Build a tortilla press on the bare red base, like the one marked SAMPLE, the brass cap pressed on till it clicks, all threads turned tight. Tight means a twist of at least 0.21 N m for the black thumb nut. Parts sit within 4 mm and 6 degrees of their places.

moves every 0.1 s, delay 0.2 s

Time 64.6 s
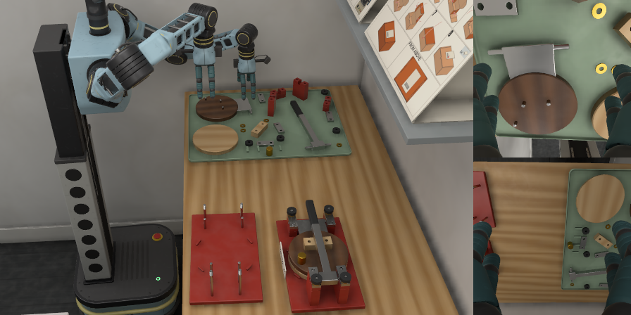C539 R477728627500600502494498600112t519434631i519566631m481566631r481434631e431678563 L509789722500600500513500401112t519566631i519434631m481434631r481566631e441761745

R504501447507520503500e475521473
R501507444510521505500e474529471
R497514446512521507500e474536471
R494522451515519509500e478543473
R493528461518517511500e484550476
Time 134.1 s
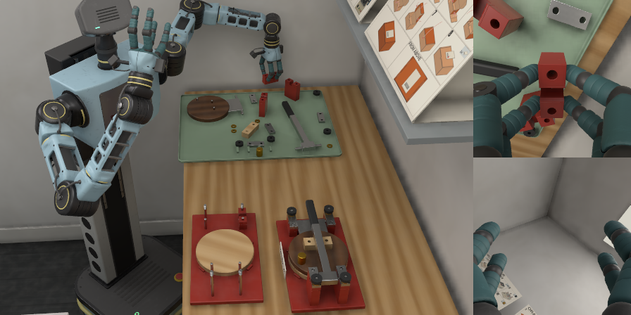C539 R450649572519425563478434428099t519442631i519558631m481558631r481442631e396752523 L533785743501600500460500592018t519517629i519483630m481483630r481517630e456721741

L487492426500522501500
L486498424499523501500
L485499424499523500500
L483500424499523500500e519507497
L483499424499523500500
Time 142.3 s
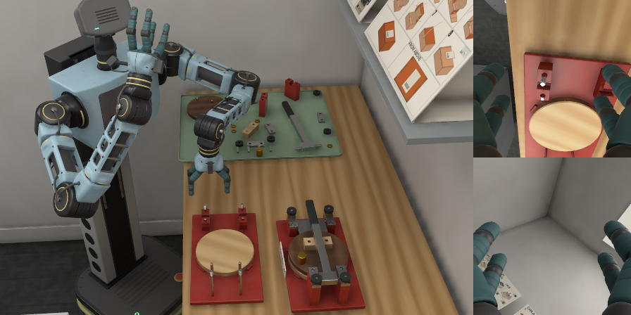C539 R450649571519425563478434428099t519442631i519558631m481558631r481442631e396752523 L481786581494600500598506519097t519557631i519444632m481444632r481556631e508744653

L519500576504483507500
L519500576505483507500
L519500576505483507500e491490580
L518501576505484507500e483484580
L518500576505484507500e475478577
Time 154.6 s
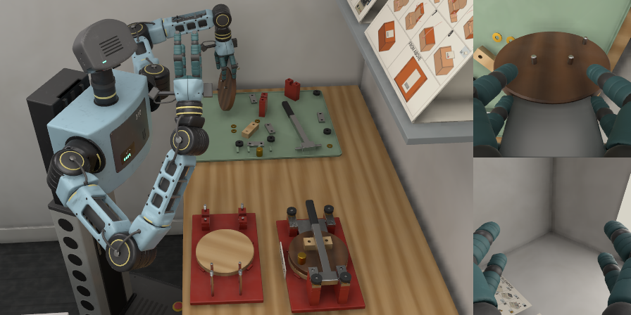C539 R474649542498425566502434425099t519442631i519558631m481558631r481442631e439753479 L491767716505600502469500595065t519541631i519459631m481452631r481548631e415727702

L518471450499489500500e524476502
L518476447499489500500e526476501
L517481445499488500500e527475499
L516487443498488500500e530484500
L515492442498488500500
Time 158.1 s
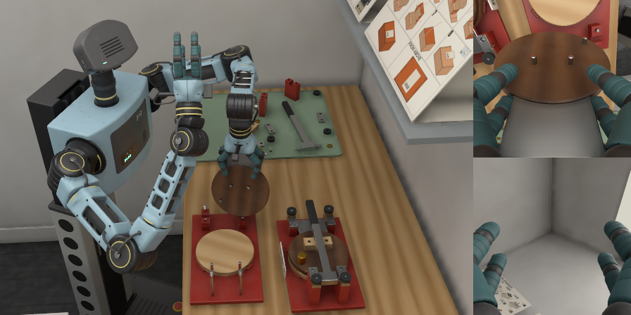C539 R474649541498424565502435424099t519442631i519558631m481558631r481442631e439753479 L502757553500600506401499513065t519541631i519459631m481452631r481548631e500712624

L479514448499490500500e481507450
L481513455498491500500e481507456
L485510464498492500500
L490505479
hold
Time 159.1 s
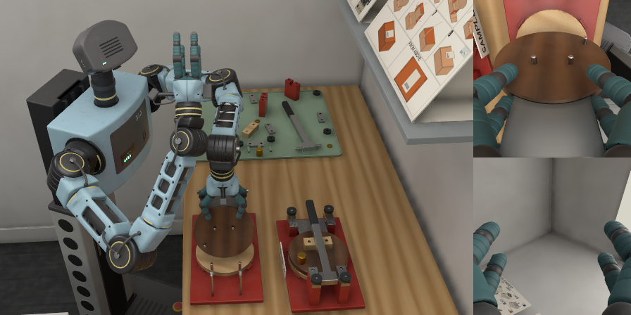C539 R474649541498424566502434425099t519442631i519558631m481558631r481442631e439753479 L492765527500600505400500495065t519541631i519459631m481452631r481548631e491715601

L501509509478500499500
L501514518474500499500
L500516526476500500500
L498517530481500500500
L497518530485500500500
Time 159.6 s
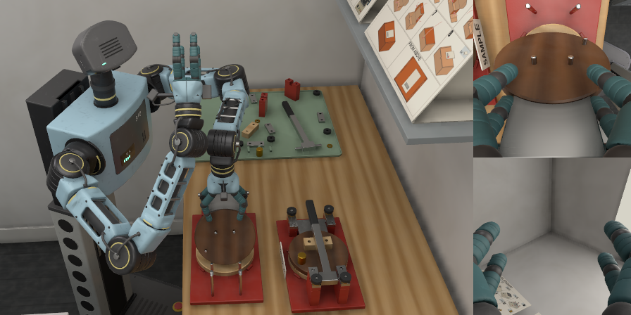C539 R474650541498425566502434425099t519442631i519558631m481558631r481442631e439752479 L493770529502598482400501495065t519541631i519459631m481452631r481548631e500718618

L496522529487500500500
L497526527488500500500
L498530524487501500500e502521545
L498531521488501500500e499520539
L498531518490500500500e498520533
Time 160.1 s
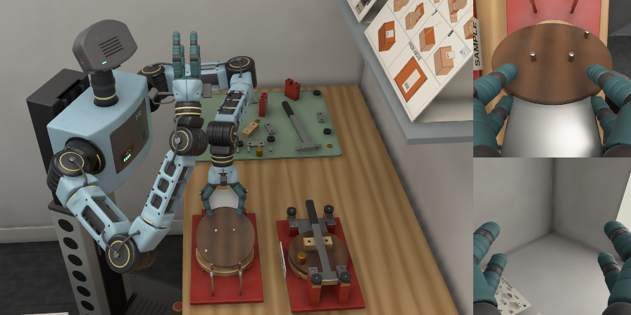C539 R474649541498425566502434425099t519442631i519558631m481558631r481442631e439753479 L492779541503592460400501495065t519541631i519459631m481452631r481548631e504727641

L498531514492500500500e498519524
L498529510494500500500
L498527507496500500500
L498517504
L498507502499500500500
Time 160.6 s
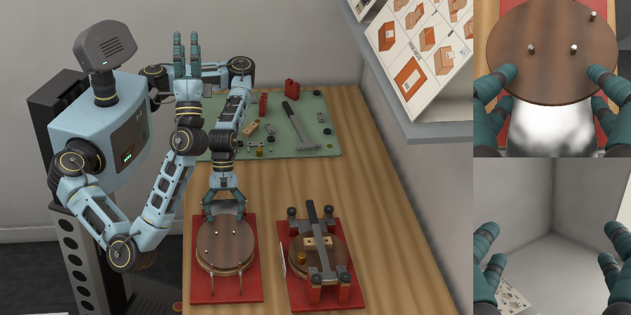C539 R474649541498425566502434425099t519442631i519558631m481558631r481442631e439753478 L492793548503585447400500495065t519541631i519459631m481452631r481548631e502735652

L498501501
hold
hold
L499505501501501500500
L499511501
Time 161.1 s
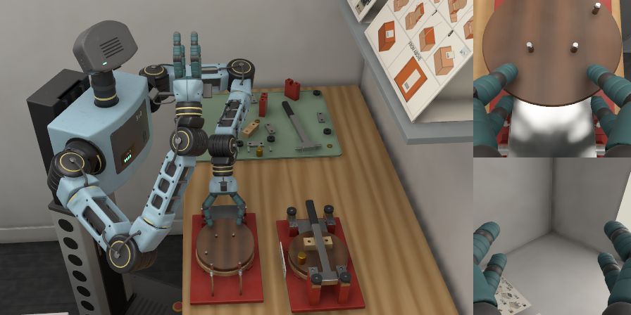C539 R474649541498425566502434425099t519442631i519558631m481558631r481442631e439753479 L492796548503584445400500495065t519541631i519459631m481452631r481548631e502736653

L499513501
L499511501500501500500
L499509502
L499508502
L498508502
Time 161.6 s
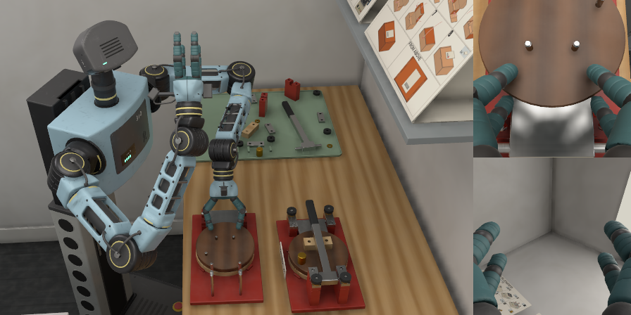C539 R474649541498425566502434425099t519442631i519558631m481558631r481442631e439753479 L492801549502584446400500496065t519541631i519459631m481452631r481548631e502739652

L498509501
hold
hold
hold
hold
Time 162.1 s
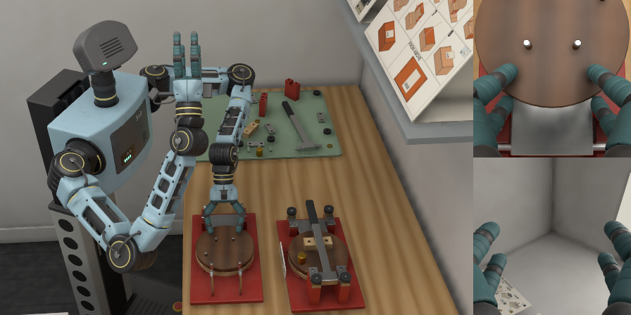C539 R474649541498425566502434425099t519442631i519558631m481558631r481442631e439753479 L492805549502584446400500496065t519541631i519459631m481452631r481548631e502741652

hold
L499500501
L500501501
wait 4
Lt500514500i500486500m500537498r500463498
Lt500525500i500474500m500525506r500475506
Lt500522500i500477500m500521507r500478507
Lm500517506r500482506
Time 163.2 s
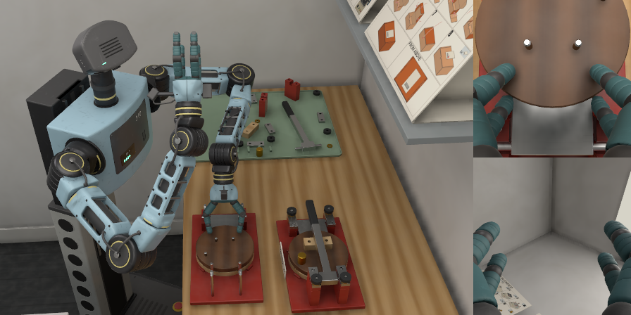C539 R474649541498425566502434425099t519442631i519558631m481558631r481442631e439753479 L492804549502584446400500496090t519554632i519448632m481452633r481549632e502740652

Lm500514504r500485504
Lm500511503r500488503
Lm500507502r500491503
Lm500504501r500494502
L499501500m500501500r500496501
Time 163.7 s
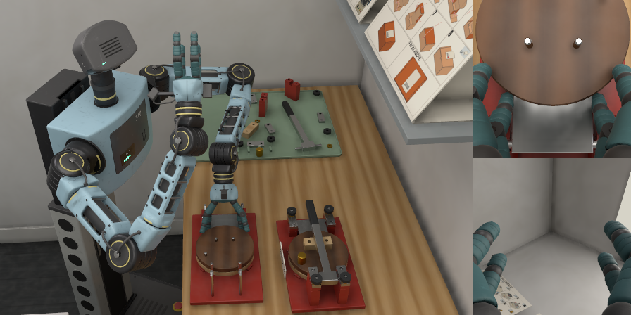C539 R474649541498425566502434425099t519442631i519558631m481558631r481442631e439753479 L492804549502584446400500496112t519566631i519434631m481450637r481551637e502740652

Lm500498499r500499500
Lm500495498r500501499
Lm500493497r500504498
Lm500490496r500506497
Lm500489496r500508496
Lr500509496
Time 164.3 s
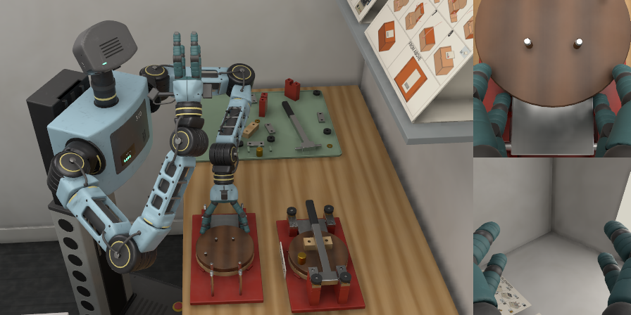C539 R474649541498425566502434425099t519442631i519558631m481558631r481442631e439753479 L492805549502584446400500496112t519566631i519434631m481443634r481555635e502741652

Lm500495498r500508497
Lr500506498
hold
hold
L499483500
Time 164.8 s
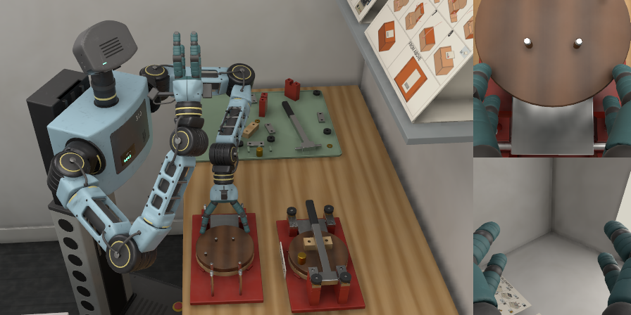C539 R474649541498425566502434425099t519442631i519558631m481558631r481442631e439753479 L492805549502584446400500496112t519566631i519434631m481435631r481565631e502741652

L500468504t500494500i500506500m500505500r500494500
L504461521502500501500t500488500i500512500m500511500r500488500e496476522
L509466540504499501500i500511500m500511500
L513478558506499501500t500490499i500511499m500510499r500489499
L515490568506499501500t500489499i500511499m500510499r500489499
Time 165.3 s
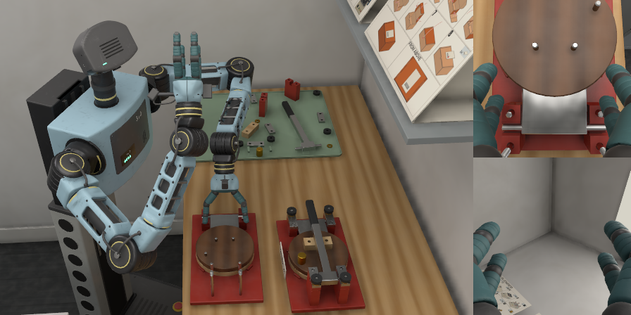C539 R474650541498424566502434425099t519442631i519558631m481558631r481442631e439753479 L494794555502585448400500496096t519555632i519444632m481443632r481556632e500734659

L516497573507499501500t500489500i500511500m500511500r500489500e465496560
L517500574507499501500t500488500i500512500m500512500r500488500e460498557
L516500574508499501500t500487500i500512500m500512500r500488500e457499552
L515501574508499501500t500488500i500512500m500512500r500488500e453502546
L515500574508499501500t500488500i500512500m500512500r500488500
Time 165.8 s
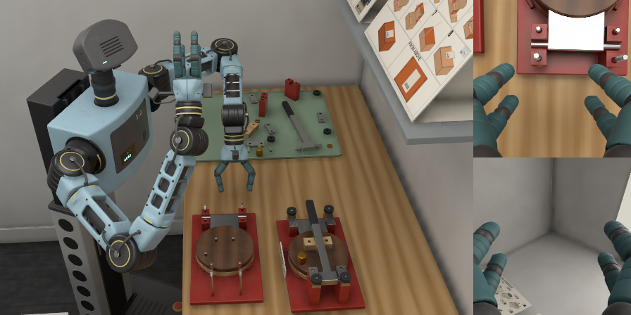C539 R474649541498425566502434425099t519442631i519558631m481558631r481442631e439752479 L501791586502589455400499494062t519538631i519460631m481459631r481540631e484732685

L514500575507499502500t500495500i500511500m500512500r500489500
L514500575507499501500t500495500i500505500m500505500r500495500
L513500575508499501500i500505500m500505500r500496500
L512500575508498501500t500495499i500506499m500506499r500494499e456505516
L511500575508498501500t500499500i500501500m500501500r500499500e460506513
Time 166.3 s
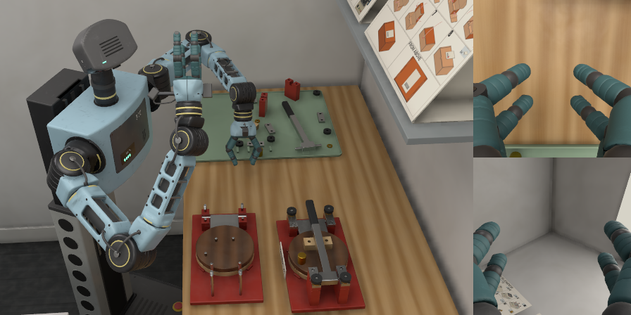C539 R474649541498425566502434425099t519442631i519558631m481558631r481442631e439753479 L507791619501593464400499492039t519527631i519472631m481472631r481528631e461733700

L510501575507499501500i500501500m500501500r500499500
L510501576508499501500
L509500576508499501500
L508500576508499501500e479501503
L507500576507499501500e483502502
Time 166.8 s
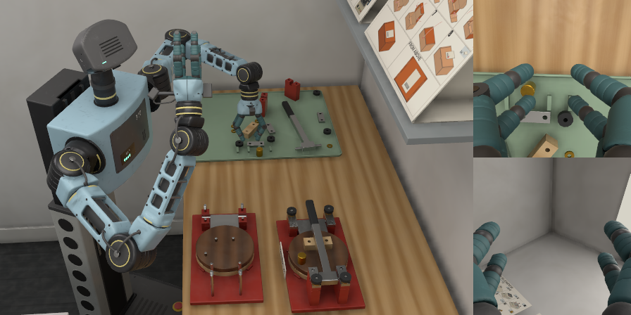C539 R474649541498425566502434425099t519442631i519558631m481558631r481442631e439753479 L512791652501596473400498490035t519525631i519475631m481474631r481525631e445735705

L506500576507498501500e488502501
L505500576508498500500e490500501
L505500576508498500500e496500500
L504499576508499500500
L503499576508499500500
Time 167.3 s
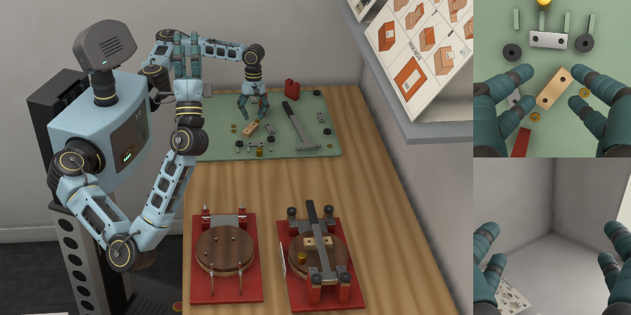C539 R474649541498425566502434425099t519442631i519558631m481558631r481442631e439753479 L515791686500598483401498488035t519525631i519475631m481474631r481525631e439735705

L501500576508499501500
L501500576508498501500
L500500576508498500500
L499500576508499500500e518500497
L498504574508499500500
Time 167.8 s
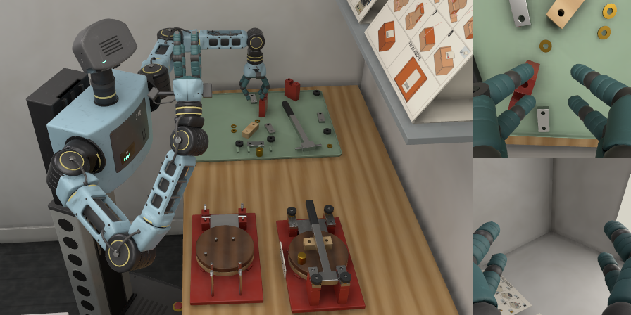C539 R474649541498425566502434425099t519442631i519558631m481558631r481442631e439753479 L517791719500600492401499486035t519525631i519475631m481474631r481525631e442734705

L498510567507499500500
L498522546506499500500
L498529524
L498524509
hold
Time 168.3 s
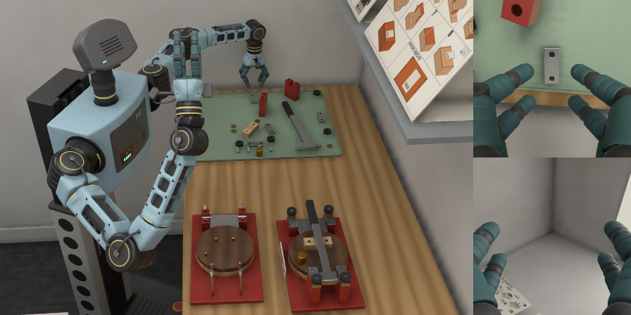C539 R474649541498425566502434425099t519442631i519558631m481558631r481442631e439753479 L516798744500600499401499485035t519525631i519475631m481475631r481525631e452734703

hold
hold
hold
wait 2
L498499498
hold
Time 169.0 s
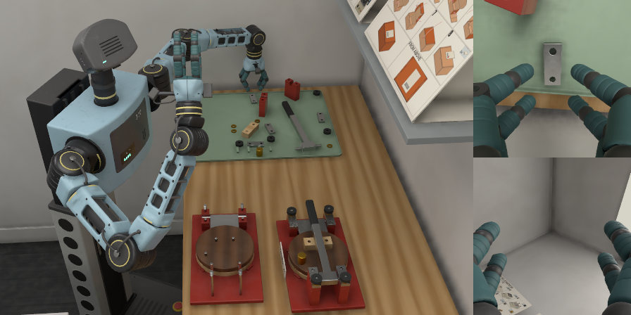C539 R474649541498425566502434425099t519442631i519558631m481558631r481442631e439753479 L516801745500600500401500485035t519525631i519475631m481475631r481525631e452734703

hold
L499498499
hold
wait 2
L498511499
L498523499
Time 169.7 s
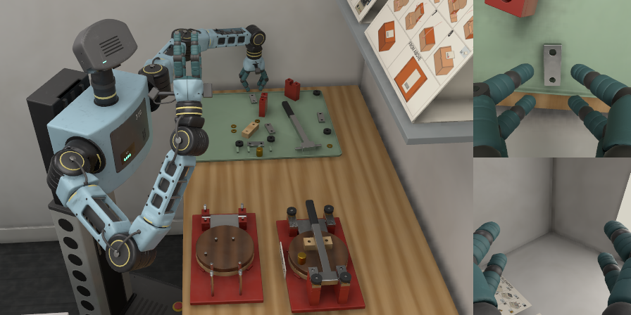C539 R474649541498425566502434425099t519442631i519558631m481558631r481442631e439753479 L516801744500600500401500485035t519525631i519475631m481475631r481525631e452734703

L498530499500499500500
L499529499
L499523500
L498516500t500495500i500505500m500505500r500495500
hold
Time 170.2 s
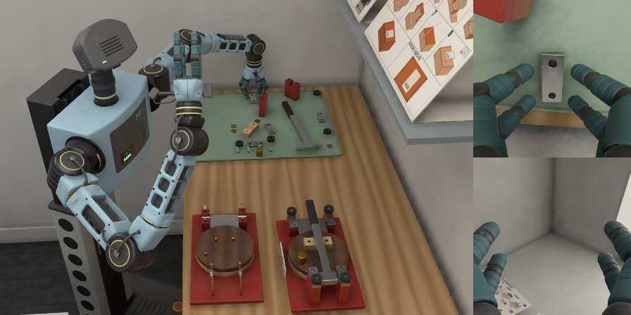C539 R474649541498425566502434425099t519442631i519558631m481558631r481442631e439753479 L516813744499600500401499484035t519525631i519475631m481475631r481525631e456735702

L498502499t500495500i500505500m500505500r500495500
Lt500495500i500505500m500505500r500495500
Lt500495500i500505500m500505500r500495500
Lt500495500i500505500m500505500r500495500
Lt500498499i500503499m500503499r500497499
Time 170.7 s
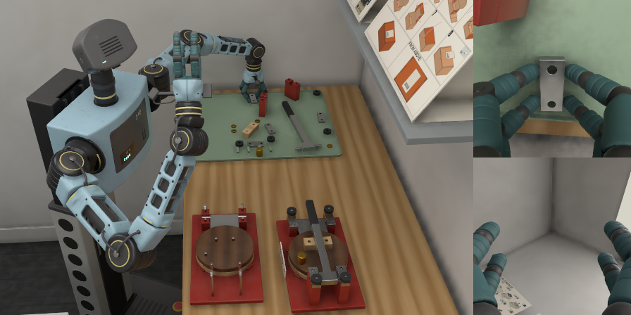C539 R474649541498425566502434425099t519442631i519558631m481558631r481442631e439753479 L516814744500600500401500484022t519518631i519480631m481481631r481519631e456735702

Lt500495498i500509497m500509497r500492497
Lt500492497i500514495m500514495r500487495
Lt500491496i500515494m500515494r500486494
hold
Li500514495
L498499500
L498493499
L499485499
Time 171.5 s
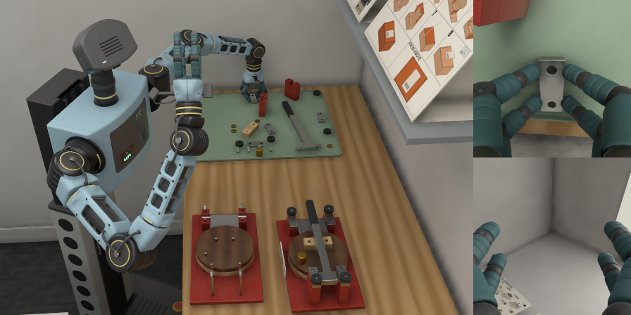C539 R474649541498425566502434425099t519442631i519558631m481558631r481442631e439753479 L516815744500600500401500484019t519517630i519482631m481482631r481517630e456735702

L499468499
L499453497500501500500
L498440491500504500500
L497436482500509500500e481499504
L496448463500519500500e475500505
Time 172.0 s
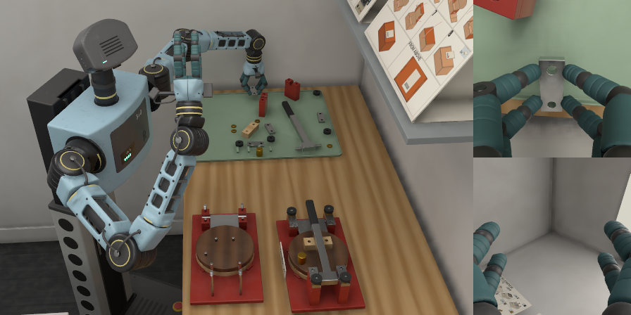C539 R474649541498425566502434425099t519442631i519558631m481558631r481442631e439753479 L516800743500600500401500485019t519517630i519482631m481482631r481517630e451734704

L495466445500528500500e472503504
L494482432500535500500e474500504
L493492425499538500500e480500502
L493497423499539501500e486500501
L493499422499539501500e494502500
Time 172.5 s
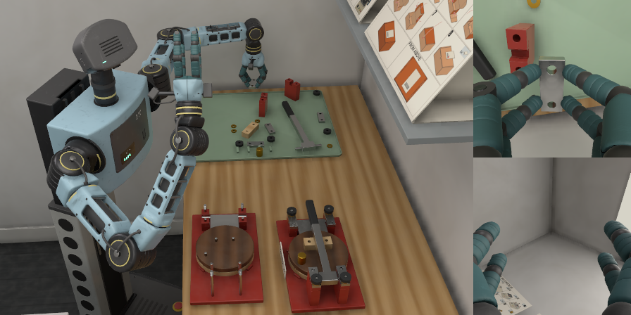C539 R474649541497425566502434425099t519442631i519558631m481558631r481442631e439753479 L515786721501600501403500526019t519517630i519482631m481482631r481517630e439734705

L493500422499540501500
L493500422498540501500
L492499422498540501500
L492499422498540501500
L492499422499540501500e526499497
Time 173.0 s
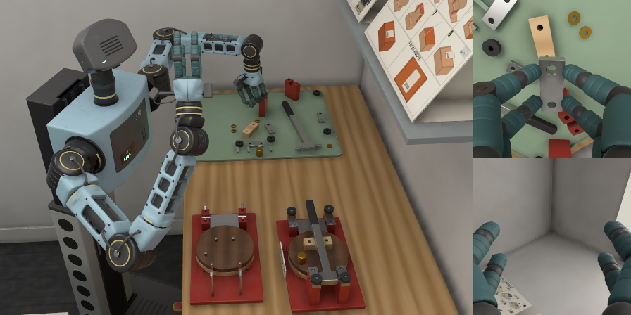C539 R474649541498425566502434425099t519442631i519558631m481558631r481442631e439753479 L513786687500600501435499576019t519517630i519482631m481482631r481517630e439734705

L493500422499540500500e533500495
L493499422499540500500e540500492
L493499423499540501500
L492499423499540501500
L492500422499540501500
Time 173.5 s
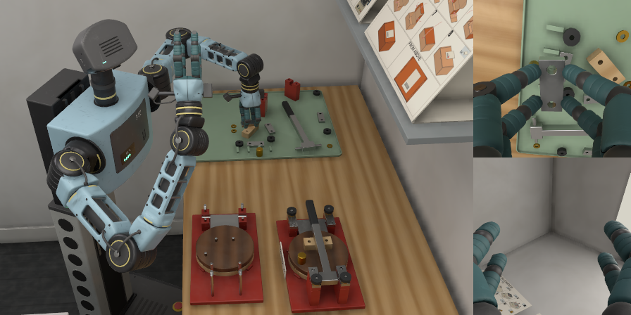C539 R474649541498425566502434425099t519442631i519558631m481558631r481442631e439753479 L511786653501600501489499599019t519517630i519482631m481482631r481517630e453733703

L492500422498540501500
L492499422498540500500
L492499422499540500500e559495454
L492499422499539500500e557493446
L492500422499539500500
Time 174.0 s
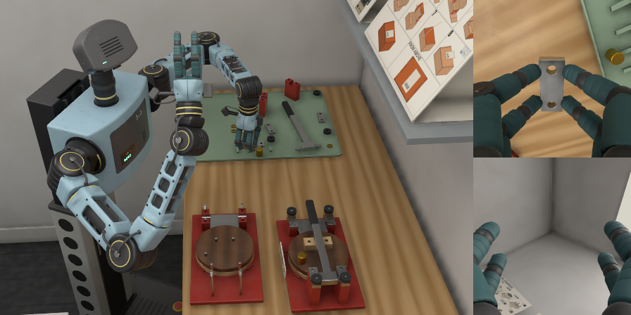C539 R474649541498425566502434425099t519442631i519558631m481558631r481442631e439753479 L509786620500600501547499588019t519517630i519482631m481482631r481517630e479732690

L492500422499540500500
L492499422499540500500
L492499422499540500500
L492499423499540500500e524497427
L492501426499538500500e517498428
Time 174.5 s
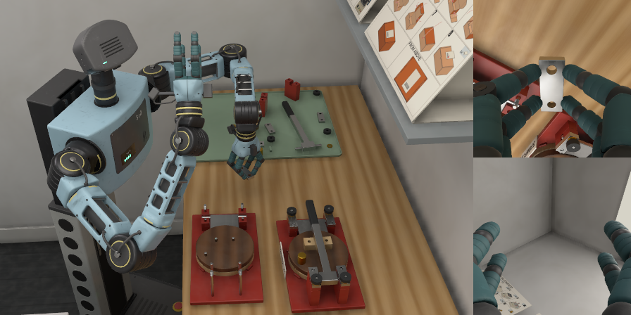C539 R474649541498424565502434424099t519442631i519558631m481558631r481442631e439753479 L507786586500600501589499546019t519517630i519482631m481482631r481517630e499730662

L493507441499530500500e509503441
L494514459499521500500e504507460
L496513479499512500500e501506479
hold
hold
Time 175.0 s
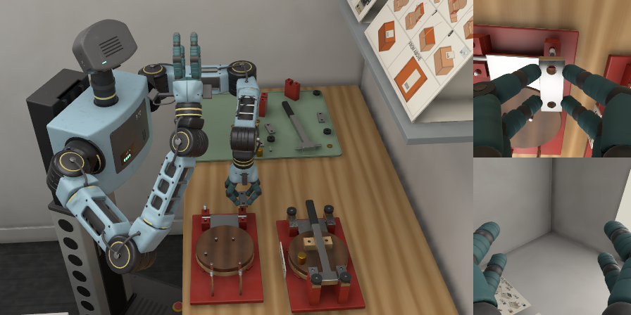C539 R474650540498424565502435424099t519442631i519558631m481558631r481442631e439753479 L505789563500600501600500506019t519517630i519482631m481482631r481517630e504731639

L499500500
L499500500499500500500t500492498
hold
L499501501
L499508506
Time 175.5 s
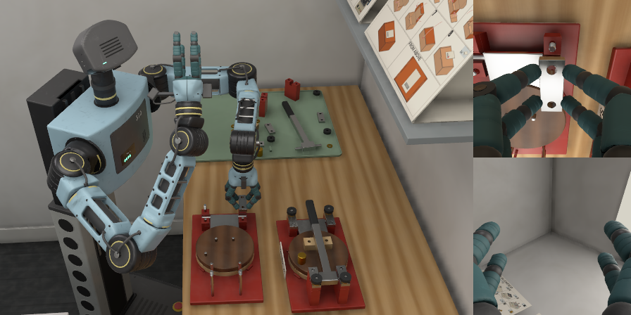C539 R474649541498425566502434425099t519442631i519558631m481558631r481442631e439753479 L505790562500600500600500505019t519517630i519482631m481482631r481517630e504731638

L499516510
L499518510
L498516506
L499515502
L499516500
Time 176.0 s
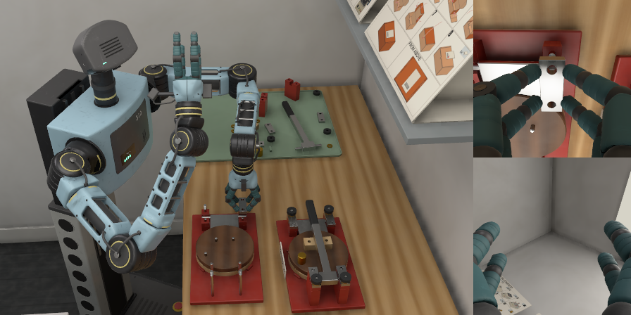C539 R474649541498425566502434425099t519442631i519558631m481558631r481442631e439753479 L505796565500600500600500505019t519517631i519482631m481482631r481517630e504734641

L499518500
L499517501
L499511501
hold
hold
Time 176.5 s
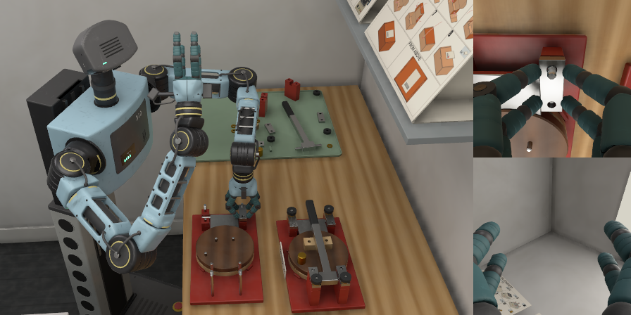C539 R474649541498425566502434425099t519442631i519558631m481558631r481442631e439753479 L505803565500600500600500505019t519517631i519482631m481482631r481517630e504737640

hold
hold
L499500501
L499500502
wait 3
Lt500494498i500511496m500511496r500490496
Lt500498499i500504499m500504499r500497499
Lt500501500i500499500m500499500r500501500
Lt500503500i500497500m500497500r500503500
Lt500505500i500495500m500495500r500505500
Lr500504500
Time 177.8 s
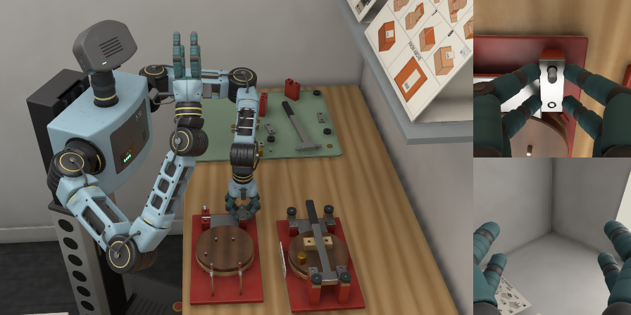C539 R474649541498425566502434425099t519442631i519558631m481558631r481442631e439753479 L505803565500600500600500505022t519519631i519481631m481481631r481519631e504738641

hold
Lt500502500m500498500r500502500
L499497501i500499500
L500483502
L501469507t500501500i500498500m500498500r500502500
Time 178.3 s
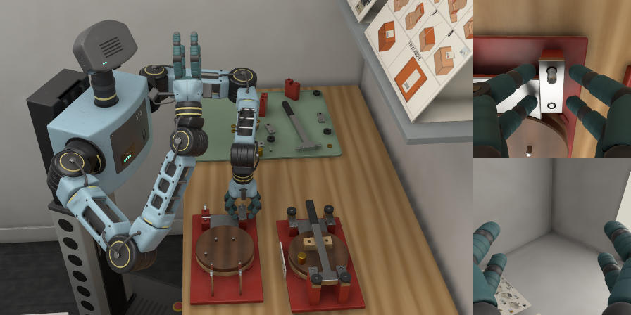C539 R474649541498425566502434425099t519442631i519558631m481558631r481442631e439753479 L505803565500600500600500505032t519524631i519476631m481476631r481524631e504738641

L505468528499500500500t500501500e498483529
L508477551498499500500
L512488569498498500500
L513495576498498500500
L514499578499498500500
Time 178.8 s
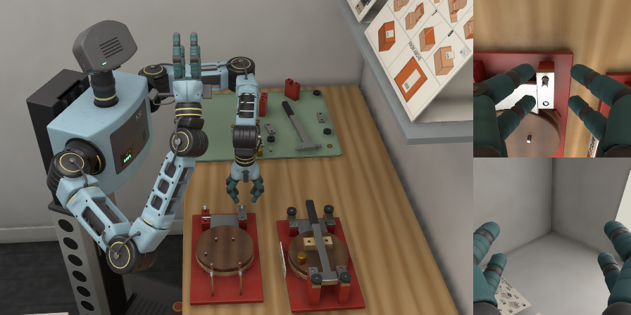C539 R474650541498425566502434425099t519442631i519558631m481558631r481442631e439753478 L508793579500600498600500506035t519525631i519475631m481474631r481525631e501733657

L513501578499498500500
L513501578499498500500
L513500578499498500500
L513500578499498500500
L513500578499498500500
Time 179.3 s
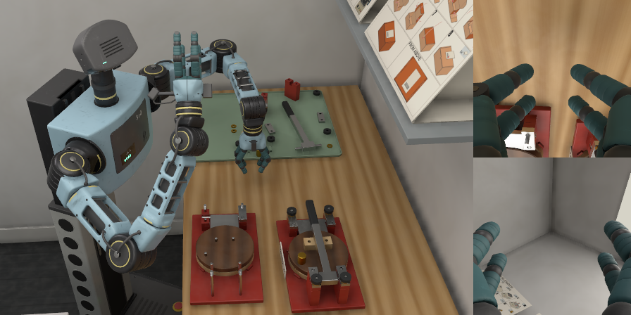C539 R474649541498425566502434425099t519442631i519558631m481558631r481442631e439753478 L514792613501600494600500509035t519525631i519475631m481474631r481526631e483733686

L513500578499498500500
L513502574499498500500
L509512556499498500500
L505522535
L502520516
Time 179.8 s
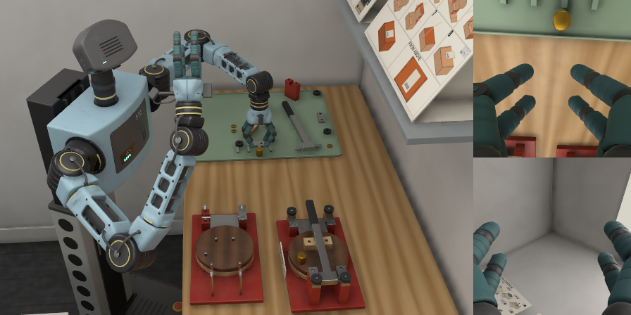C539 R474649541498425566502434425099t519442631i519558631m481558631r481442631e439753479 L520794645501600491599500512035t519525631i519475631m481474631r481526631e462733700

hold
hold
hold
hold
hold
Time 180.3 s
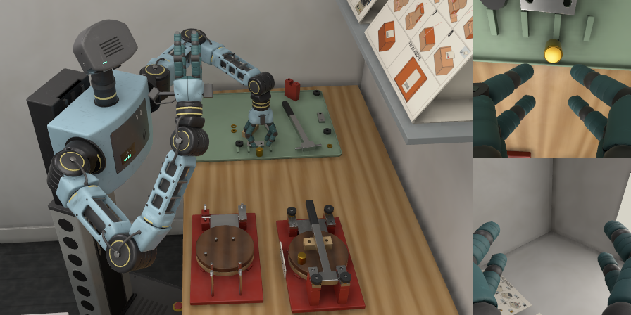C539 R474649541498425566502434425099t519442631i519558631m481558631r481442631e439753479 L521799649501600491599500512035t519525631i519475631m481474631r481526631e460733701

hold
L499499499
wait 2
L499511499
L500522498501500499500
L500529498
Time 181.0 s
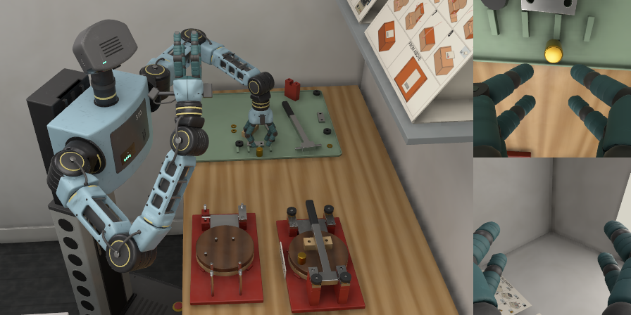C539 R474649541498425566502434425099t519442631i519558631m481558631r481442631e439753479 L521800649501600491599500512035t519525631i519475631m481474631r481526631e461733701

L500528499
L499522500
L499515500t500496500i500505500m500505500r500496500
L499508500
L499503499500500500500t500496500m500505500r500496500
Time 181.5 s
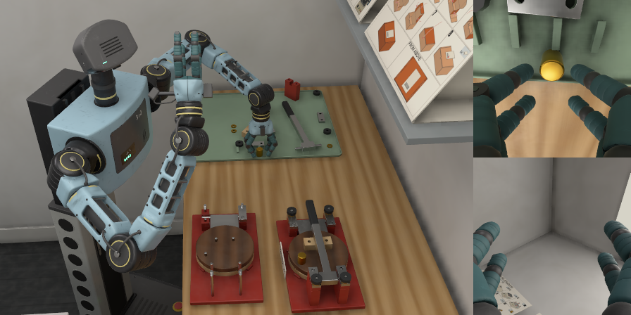C539 R474649541498425566502434425099t519442631i519558631m481558631r481442631e439753479 L521811649501600492599500512033t519524631i519475631m481475631r481525631e463734700

Lt500496500i500504500m500505500r500496500
Lt500496500i500504500m500505500r500496500
Lt500496500i500504500m500505500r500496500
Lt500496500i500502500m500505500r500496500
Lt500501500i500499500m500505500r500496500
